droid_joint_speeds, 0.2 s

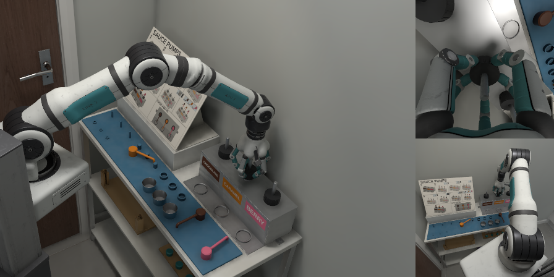R joints 36 55 69 0 56 -109, 604 -392 163, 0 0 -100, 29 96 0, 47, tips 0 -31 145, 30 -10 145, 18 25 145, -18 26 145, -30 -9 145. Torso joints 735. Base. Camera -564 -906 1330, 66 39 -64, 57 -82 9

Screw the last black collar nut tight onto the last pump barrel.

[0.00, 0.01, -0.02, 0.00, 0.01, 1.92, 0.80, 0.000, -0.006, 0.002, 0.005, 0.000, 0.003, 0.000, 0.000, 0.000, 0.000, 0.000, 0.000, -0.003, -0.005, 0.000, 0.000, 0.000, 0.000, 0.00]
